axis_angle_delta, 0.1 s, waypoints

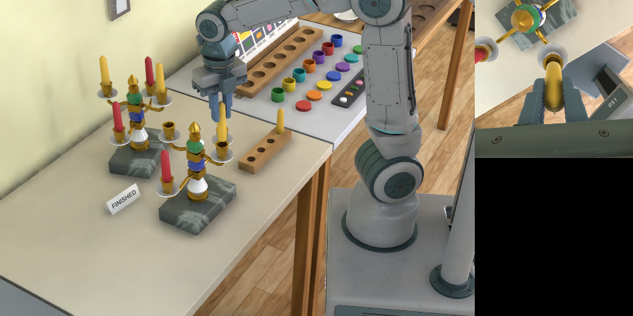R 421 -122 308, -1 -1 -100, -80 -61 1, 18. Base. Camera 233 1153 1153, 9 -79 -60, -99 -11 -1

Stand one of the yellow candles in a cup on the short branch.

position: 0.1 0.0 -1.4; rotation: 0.29 -0.96 -0.03 0.2; gripper: 1.4
base: 0.0 0.0 0.1
